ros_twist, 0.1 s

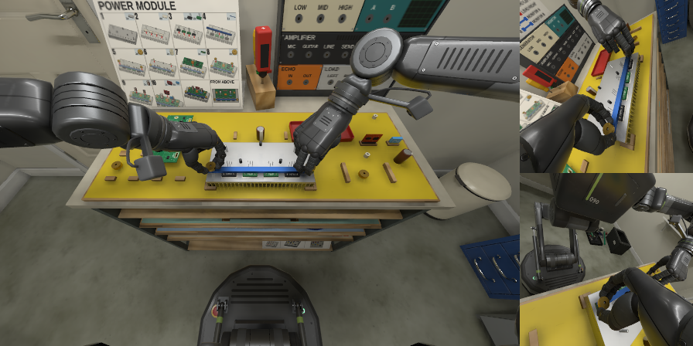R 415 -122 75, -1 0 -100, -63 77 0, 17, tips 15 30 124, 24 61 125, 7 63 125, -10 40 59, -21 40 53. L 415 119 75, 1 1 -100, -64 77 0, 16, tips 16 -32 124, 24 -62 125, 6 -64 126, -9 -40 59, -21 -40 53. Base. Head 0 45. Camera 178 0 413, 54 0 -84, 0 -100 0

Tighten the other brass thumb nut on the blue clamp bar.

right_twist: {linear: {x: 0.000, y: 0.000, z: 0.000}, angular: {x: -0.01, y: -0.03, z: -1.45}}
right_gripper: {position: 0.002}
right_thumb: {thumb_x: 0.003, thumb_y: 0.010, thumb_z: -0.004}
right_index: {index_x: 0.000, index_y: 0.000, index_z: 0.000}
right_middle: {middle_x: 0.000, middle_y: 0.000, middle_z: 0.000}
right_ring: {ring_x: 0.001, ring_y: 0.009, ring_z: -0.015}
right_little: {little_x: -0.004, little_y: 0.008, little_z: -0.011}
left_twist: {linear: {x: 0.003, y: 0.002, z: -0.001}, angular: {x: 0.01, y: 0.01, z: -1.41}}
left_gripper: {position: 0.001}
left_thumb: {thumb_x: -0.009, thumb_y: 0.019, thumb_z: 0.002}
left_index: {index_x: 0.000, index_y: 0.000, index_z: 0.000}
left_middle: {middle_x: 0.000, middle_y: 0.000, middle_z: 0.000}
left_ring: {ring_x: 0.000, ring_y: 0.000, ring_z: 0.000}
left_little: {little_x: 0.000, little_y: 0.000, little_z: 0.000}
cmd_vel: {linear: {x: 0.000, y: 0.000}, angular: {z: 0.00}}
head: {pan: 0.00, tilt: 0.00}
